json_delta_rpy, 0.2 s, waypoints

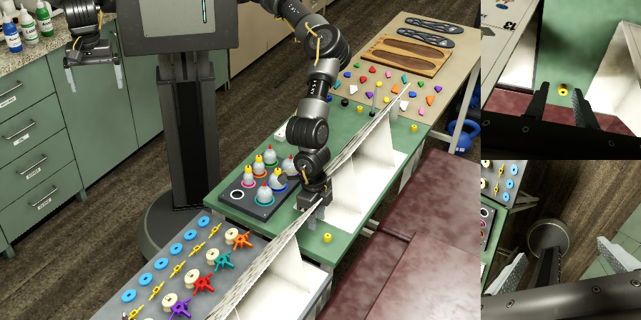R 364 -230 382, 0 0 -100, 0 -100 0, 110. L 641 323 68, 8 10 -99, -75 66 1, 37. Base. Camera 1623 23 1125, -77 8 -64, 12 99 -2

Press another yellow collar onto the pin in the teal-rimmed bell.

{"right": {"position": {"x": -0.1, "y": 0.3, "z": 0.0}}, "left": {"position": {"x": 12.7, "y": 18.1, "z": -14.2}, "rotation": {"roll": 0.5, "pitch": -0.1, "yaw": 3.5}}, "base": {"forward": 0.0, "left": 0.2, "turn_left": 0.0}}
